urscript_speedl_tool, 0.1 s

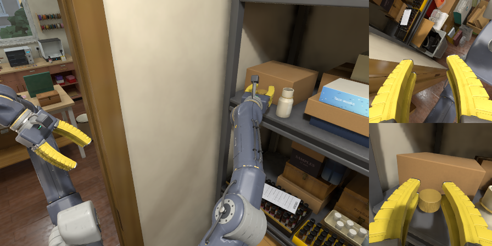R 315 374 885, 49 -3 87, 87 0 -49, 40. L -311 424 536, 67 74 8, -24 32 -91, 61. Camera 2038, -1 51 86, 100 1 0

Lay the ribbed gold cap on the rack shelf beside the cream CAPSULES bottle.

speedl(in_tool([-0.095, -0.002, -0.005, 0.00, 0.00, 0.00]), a=5) # right
rq_move(174) # right
speedl(in_tool([0.001, 0.000, 0.001, 0.00, 0.00, 0.00]), a=5) # left
rq_move(115) # left
